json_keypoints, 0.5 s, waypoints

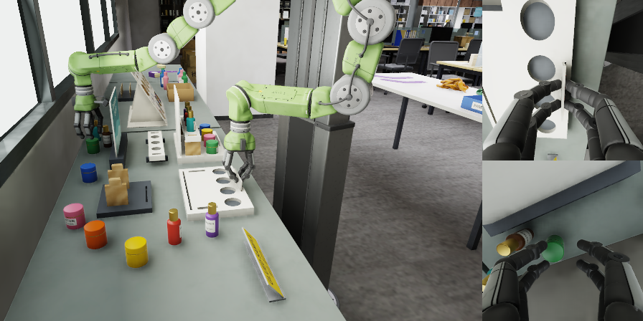R 564 -474 88, 0 0 -100, 59 81 0, 45, tips 18 -31 147, 18 30 147, -18 30 147, -18 -30 147. L 210 42 52, 4 2 -100, -96 28 -3, 0, tips 18 8 146, 18 -8 146, -18 -8 146, -18 8 146. Base. Camera 708 912 536, -46 -79 -39, -87 49 3
{"right": {"points": [564.4, -474.0, 208.5, 544.9, -500.2, 88.5, 583.1, -447.4, 88.5], "thumb": [18.4, -30.7, 146.5], "index": [18.4, 30.4, 146.5], "middle": [-18.4, 30.5, 146.5], "ring": [-18.4, -30.5, 146.5]}, "left": {"points": [205.4, 39.5, 172.2, 200.8, 45.2, 52.0, 220.0, 39.6, 52.7], "thumb": [18.4, 7.9, 146.5], "index": [18.4, -7.8, 146.1], "middle": [-18.4, -8.0, 146.3], "ring": [-18.4, 7.9, 146.4]}, "base": [0.0, 0.0, 0.000]}

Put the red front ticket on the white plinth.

{"right": {"points": [564.2, -474.2, 208.5, 544.6, -500.6, 88.5, 583.1, -447.4, 88.5], "thumb": [18.4, -30.7, 147.1], "index": [18.4, 30.4, 146.9], "middle": [-18.4, 30.4, 146.9], "ring": [-18.4, -30.4, 146.9]}, "left": {"points": [206.3, 45.6, 169.0, 200.1, 46.9, 48.8, 219.3, 41.4, 49.4], "thumb": [18.4, 4.0, 144.2], "index": [18.4, -2.3, 144.0], "middle": [-18.4, -1.6, 143.5], "ring": [-18.4, 1.5, 143.4]}, "base": [0.1, 0.0, 0.000]}
